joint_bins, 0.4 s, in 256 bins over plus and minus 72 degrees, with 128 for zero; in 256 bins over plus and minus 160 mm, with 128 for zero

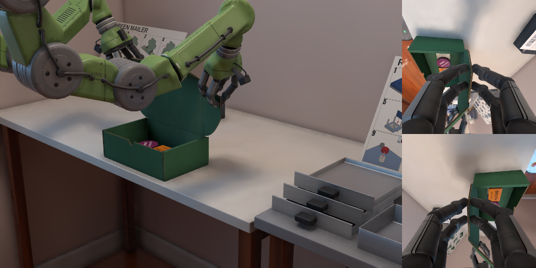R joints 9 16 43 59 159 135 -42, 628 -160 980, 21 45 -87, -98 15 -16, 1, tips 18 -7 147, 18 10 146, -18 8 147, -18 -9 147. L joints 9 20 37 63 157 138 -44, 631 165 980, 20 -45 -87, 98 14 16, 3, tips 19 11 146, 18 -8 147, -18 -8 147, -18 9 147. Torso joints 721. Base. Camera -416 -1129 1373, 68 66 -33, 70 -72 -1

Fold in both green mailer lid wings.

125 112 129 152 128 118 175 0 128 136 123 128 115 122 128 116 121 128 142 122 125 112 129 152 129 118 175 0 128 110 117 128 154 110 128 154 109 128 103 110 128 128 128 128
